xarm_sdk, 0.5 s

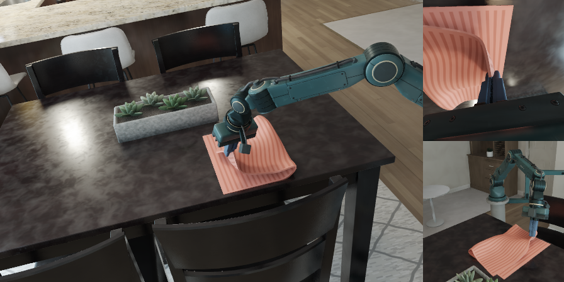R 645 180 994, 41 -15 -90, 52 85 10, 2. Camera 109 913 1632, 53 -65 -55, -82 -55 -14
arm.set_servo_cartesian([645.4, 179.6, 994.2, 173.9, 24.9, 146.1])
arm.set_gripper_position(13)

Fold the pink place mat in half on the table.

arm.set_servo_cartesian([629.2, 201.8, 963.5, 175.4, 25.0, 144.4])
arm.set_gripper_position(0)
